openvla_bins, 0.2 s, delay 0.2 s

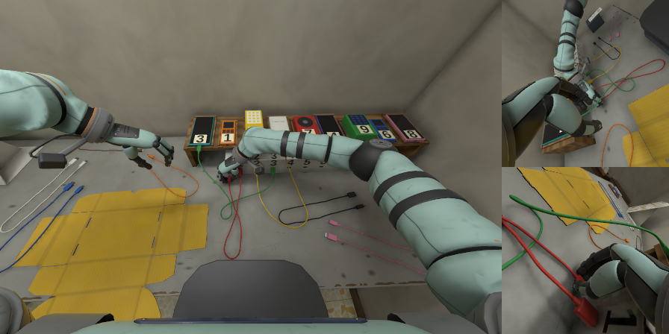R -78 45 613, 0 58 81, -99 12 -9, 9, tips 13 30 104, 20 52 105, 5 51 105. L -223 -9 400, 0 59 81, -94 27 -20, 29, tips 13 -19 104, 19 -60 105, 5 -60 106. Base. Head 0 48. Camera 535, 0 -59 -81

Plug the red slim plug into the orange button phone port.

128 115 102 128 130 131 0 128 130 127 128 128 128 128 128 128 128 128 128 128 128 128 91 128 128 128 128 128 128 128 128 128 128 128 128 128 128
